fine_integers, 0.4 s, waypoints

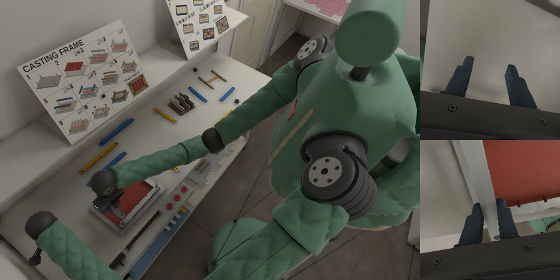R 731 172 919, 0 0 -100, -43 -90 0, 19. L 844 359 935, 0 0 -100, 96 -28 0, 46. Base. Camera 389 625 2027, 1 -63 -78, -98 -15 12
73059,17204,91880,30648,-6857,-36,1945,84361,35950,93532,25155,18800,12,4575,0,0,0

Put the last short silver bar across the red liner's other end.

73539,18332,91586,30653,-6856,-3,0,84366,35982,93512,25157,18803,17,4575,-1,-3,-1
